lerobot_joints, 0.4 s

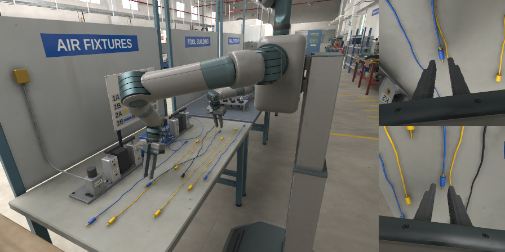R joints 35 54 -59 113 -134 103 -34, 466 -415 875, -4 -34 -94, 100 -10 -1, 25. L joints 85 38 -125 102 -113 72 -23, 556 332 875, 3 34 -94, -99 12 1, 26. Torso joints 856. Base. Camera -47 1017 1448, 44 -83 -35, -89 -45 -5
{"right_j1.pos": 35.2, "right_j2.pos": 54.3, "right_j3.pos": -58.7, "right_j4.pos": 112.9, "right_j5.pos": -133.9, "right_j6.pos": 103.3, "right_j7.pos": -34.3, "right_grip.pos": 20, "left_j1.pos": 85.3, "left_j2.pos": 38.4, "left_j3.pos": -125.1, "left_j4.pos": 102.2, "left_j5.pos": -113.0, "left_j6.pos": 72.2, "left_j7.pos": -23.4, "left_grip.pos": 20, "t1.pos": 856.1, "forward.pos": 0.0, "left.pos": 0.0, "turn_left.pos": 0.0}

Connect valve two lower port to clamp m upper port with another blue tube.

{"right_j1.pos": 33.3, "right_j2.pos": 53.5, "right_j3.pos": -61.4, "right_j4.pos": 110.2, "right_j5.pos": -137.9, "right_j6.pos": 98.2, "right_j7.pos": -38.0, "right_grip.pos": 20, "left_j1.pos": 81.3, "left_j2.pos": 36.8, "left_j3.pos": -125.3, "left_j4.pos": 99.0, "left_j5.pos": -116.1, "left_j6.pos": 70.1, "left_j7.pos": -21.5, "left_grip.pos": 20, "t1.pos": 856.1, "forward.pos": -0.1, "left.pos": 0.0, "turn_left.pos": 0.0}
